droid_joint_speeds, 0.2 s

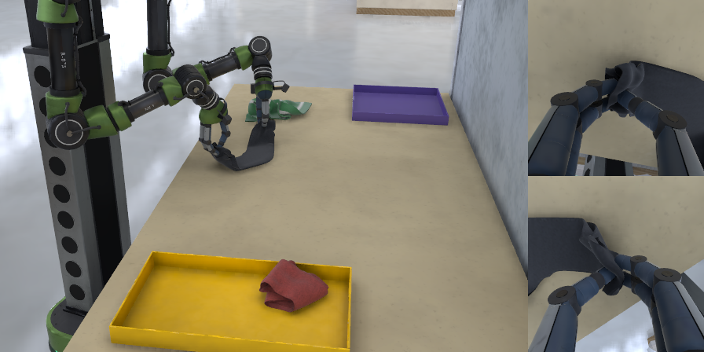R joints -44 -12 122 14 -70 161, 327 56 869, 2 3 -100, -44 -90 -4, 0, tips 0 -8 145, 12 7 147, -12 7 148. L joints 34 -11 121 44 -107 101, 370 320 866, 2 -3 -100, 51 -86 4, 0, tips 0 8 144, 12 -6 146, -12 -6 147. Torso joints 638. Base. Camera 1097 -1425 1571, -35 83 -43, 92 38 0

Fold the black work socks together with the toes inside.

[0.01, -0.01, 0.00, 0.01, 0.00, -0.02, 1.00, 0.000, 0.000, 0.000, 0.000, 0.000, 0.000, 0.000, 0.000, 0.000, 0.00, 0.00, 0.00, 0.00, 0.00, 0.00, 1.00, 0.000, 0.000, 0.000, 0.000, 0.000, 0.000, 0.000, 0.000, 0.000, 0.000, 0.000, 0.000, 0.00]
